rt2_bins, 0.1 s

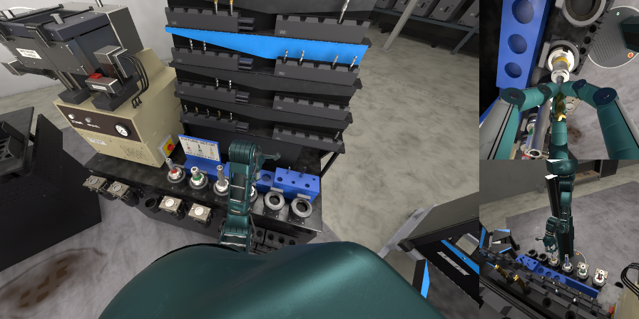R 371 -289 254, 3 -2 -100, -48 88 -4, 6, tips 0 -9 152, 10 6 152, -11 6 152. Base. Head -35 52. Camera 92 -43 835, 50 -35 -79, -57 -82 0

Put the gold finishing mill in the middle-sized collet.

0 128 128 123 128 128 128 255 128 128 128 128 128 128 128 128 128 128 128 128 128 128
